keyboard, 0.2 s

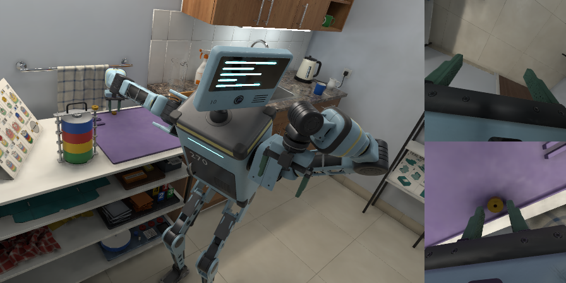R -435 884 1687, 0 100 0, -90 0 -43, 40. L 296 496 684, 0 100 0, 82 0 -58, 110. Base. Camera 921, 10 50 86, 98 -20 0

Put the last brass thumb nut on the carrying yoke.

R> f13
